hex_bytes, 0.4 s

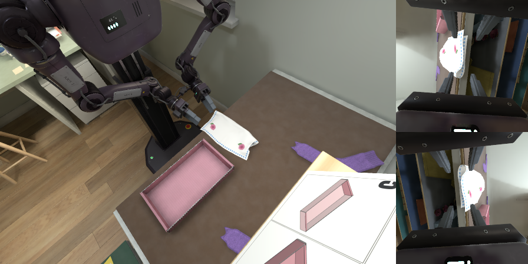R -105 717 511, 74 42 -53, 29 -91 -30, 40. L -30 716 577, 49 41 -77, -29 91 30, 40. Base. Camera 736, -12 84 53, 99 14 0

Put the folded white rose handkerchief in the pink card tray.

7E980885A8008008008327EC7FC857800800800830800800800
